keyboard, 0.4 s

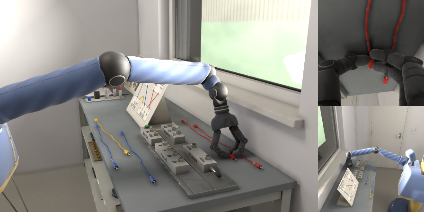R 285 529 1149, 18 95 -26, 96 -11 26, 3, tips 0 -15 159, 15 7 160, -15 15 161. Base. Camera 538, 0 27 96, 100 1 0

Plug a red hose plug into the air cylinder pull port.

> a9 r47 s4 q2 x3 thumb 0 -3 3 index 0 3 2 middle 0 4 3
